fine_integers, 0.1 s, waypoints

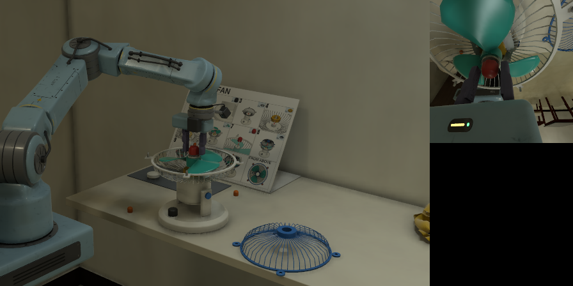R 530 -143 203, -1 1 -100, 12 -99 -1, 38. Camera -748 -1129 735, 77 56 -30, 60 -80 2
53031,-14280,20298,-31276,-1842,112,3832

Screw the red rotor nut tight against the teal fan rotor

53852,-13882,20346,-29785,-9823,92,3832
